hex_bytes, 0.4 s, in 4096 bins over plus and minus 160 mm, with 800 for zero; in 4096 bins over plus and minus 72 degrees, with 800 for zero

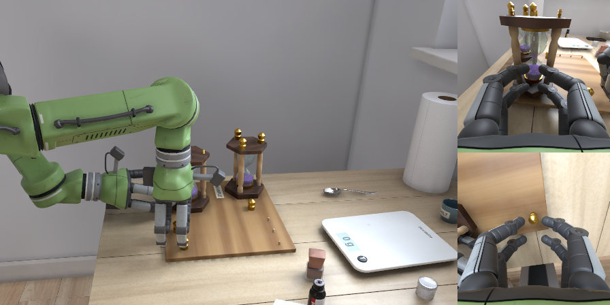R -85 465 659, -1 100 0, -1 0 -100, 26, tips 19 -21 146, 18 21 147, -18 21 147, -18 -21 147. L -110 458 811, 95 17 26, 27 -1 -96, 13, tips 18 15 146, 18 -15 146, -18 -15 146, -18 15 147. Base. Camera 506, 1 41 91, 100 -4 0

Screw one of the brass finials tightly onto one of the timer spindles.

80A802845800800800EE88008607FD8007AB8018007A2801800859801800800800800800800E39800800800800800800800800800800800800800800800
